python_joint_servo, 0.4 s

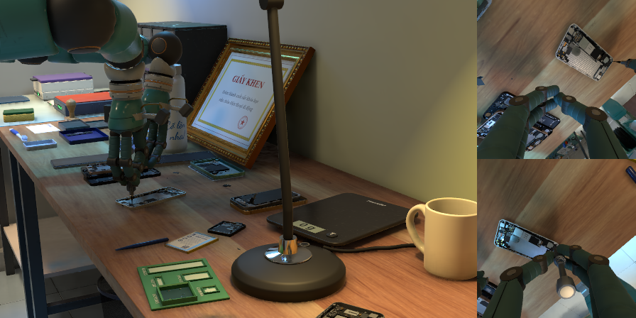R joints 114 57 -88 101 94 -77 -155, 511 -116 65, 0 0 -100, -72 -69 0, 3, tips 0 -10 144, 12 8 146, -12 12 145. L joints 108 27 -70 47 -81 95 -95, 582 20 57, -28 -12 -95, -70 -65 29, 0, tips 0 4 144, 12 -4 146, -12 -5 146. Torso joints 381. Base. Camera 172 -1256 391, 43 87 -25, 90 -45 -2
right.servo_j([1.987, 0.988, -1.531, 1.765, 1.645, -1.343, -2.706])
right.gripper.move(0.003)
right.move_thumb(0.000, -0.010, 0.144)
right.move_index(0.012, 0.008, 0.146)
right.move_middle(-0.012, 0.012, 0.145)
left.servo_j([1.885, 0.471, -1.221, 0.819, -1.406, 1.658, -1.651])
left.gripper.move(0.000)
left.move_thumb(0.000, 0.004, 0.144)
left.move_index(0.012, -0.004, 0.146)
left.move_middle(-0.012, -0.005, 0.146)
torso.move(0.381)
base.move(0.000, 0.000, 0.000)

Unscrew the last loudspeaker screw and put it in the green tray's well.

right.servo_j([2.000, 0.992, -1.531, 1.767, 1.659, -1.351, -2.434])
right.gripper.move(0.000)
right.move_thumb(0.000, 0.003, 0.138)
right.move_index(0.012, 0.003, 0.144)
right.move_middle(-0.012, -0.004, 0.138)
left.servo_j([1.882, 0.469, -1.221, 0.816, -1.407, 1.657, -1.653])
left.move_thumb(0.000, 0.003, 0.144)
left.move_index(0.012, -0.003, 0.146)
left.move_middle(-0.012, -0.004, 0.145)
